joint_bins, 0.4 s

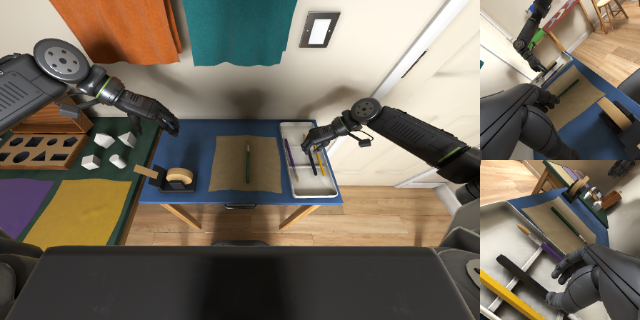R joints 59 64 -70 93 112 -67 -73, 468 -267 844, 1 0 -100, -1 100 0, 18, tips 12 24 105, 20 55 105, 5 55 105, -8 34 55, -18 33 50. L joints 82 72 -74 113 119 -75 -51, 420 230 1002, 0 0 -100, 0 100 0, 81, tips 13 10 103, 18 -89 104, 3 -90 105, -11 -90 102, -24 -88 86. Torso joints 682. Base. Head 0 58. Camera 122 0 1337, 53 0 -85, 0 -100 0

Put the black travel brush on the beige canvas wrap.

127 127 128 126 129 128 126 59 128 128 128 128 128 128 128 128 128 128 128 128 128 128 128 128 128 128 128 128 128 128 255 128 128 128 128 128 128 128 128 128 128 128 128 128 128 128 128 128 128 128 128 128
